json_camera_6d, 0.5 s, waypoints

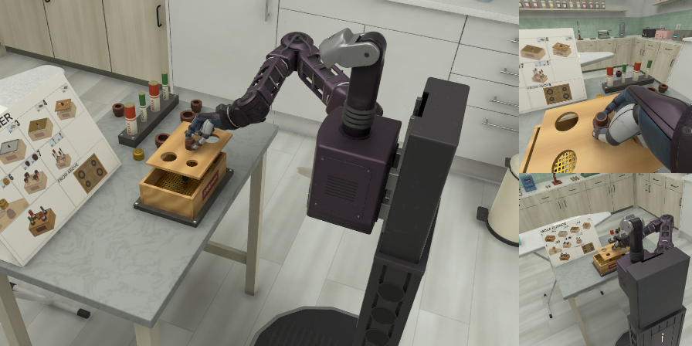R -178 -81 1458, -59 79 17, -54 -54 64, 14, tips 13 21 104, 12 57 105, 5 38 53, -8 36 47, -18 35 43. Base. Camera 996, 5 -78 -63
{"arm": {"position": [-0.178, -0.081, 1.458], "rotation": [-0.600, -0.291, -0.745, -0.536, -0.545, 0.645], "gripper": 0.014, "thumb": [0.013, 0.021, 0.104], "index": [0.012, 0.057, 0.105], "middle": [0.005, 0.038, 0.053], "ring": [-0.008, 0.036, 0.047], "little": [-0.018, 0.035, 0.043]}, "base": [0.000, 0.000, 0.000]}

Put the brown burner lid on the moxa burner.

{"arm": {"position": [-0.191, -0.047, 1.438], "rotation": [-0.604, -0.296, -0.740, -0.523, -0.553, 0.648], "gripper": 0.000, "thumb": [0.015, 0.039, 0.099], "index": [0.015, 0.039, 0.100], "middle": [0.005, 0.038, 0.052], "ring": [-0.008, 0.036, 0.047], "little": [-0.018, 0.035, 0.043]}, "base": [0.000, 0.000, 0.000]}
